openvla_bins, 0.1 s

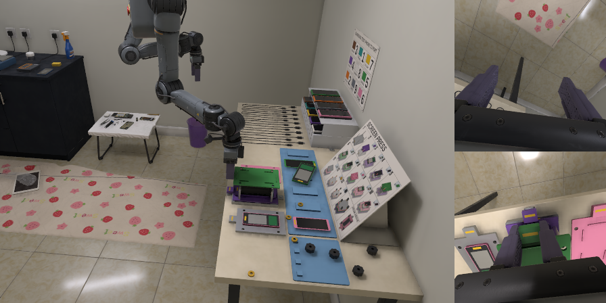R 12 81 1278, -3 86 52, 7 -51 85, 29. L -179 -429 1931, -3 86 52, -27 -50 82, 94. Base. Camera 828, 3 -86 -52

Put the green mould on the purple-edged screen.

128 129 129 128 128 128 58 128 128 128 128 128 128 255 128 128 128
